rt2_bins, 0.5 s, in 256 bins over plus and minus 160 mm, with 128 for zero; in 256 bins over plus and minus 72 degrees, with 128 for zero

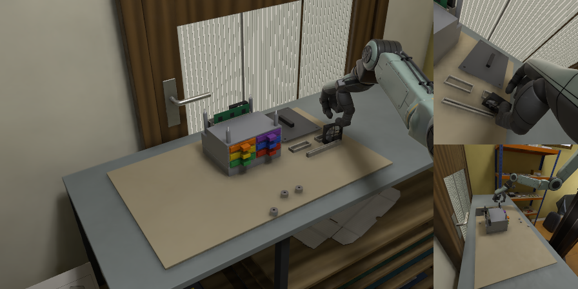R 710 -93 71, 0 0 -100, 100 3 0, 10, tips 22 36 129, 24 78 130, 7 53 90, -13 48 80. Base. Camera -178 491 654, 82 -22 -53, -29 -95 -6

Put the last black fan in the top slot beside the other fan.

0 128 128 119 128 128 128 233 128 129 128 128 128 128 128 128 128 128 128 128 128 128 128
